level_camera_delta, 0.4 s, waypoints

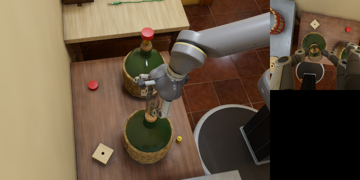R 77 810 425, -28 96 -7, -27 -1 96, 36, tips 0 -31 175, 30 97 176, 0 29 177, -30 100 175. Base. Camera 1210, 2 86 51, 100 -2 0

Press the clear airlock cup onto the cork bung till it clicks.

R500512500498499500485t500528489i500500500m500458481r500500500 B501500500
